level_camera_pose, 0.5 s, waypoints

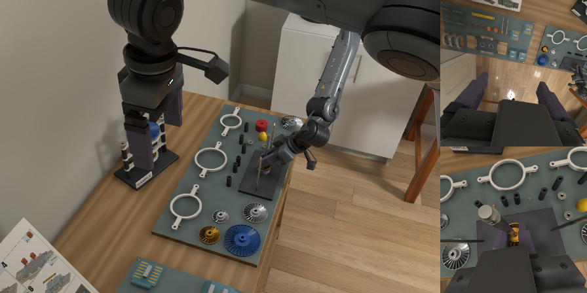R 174 948 967, -62 75 22, 33 -1 94, 20. L -81 417 468, 0 100 0, 33 0 95, 94. Base. Camera 1042, 2 68 73, 100 -3 0
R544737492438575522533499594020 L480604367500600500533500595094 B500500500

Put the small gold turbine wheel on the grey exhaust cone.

R543740492438575523533499594032
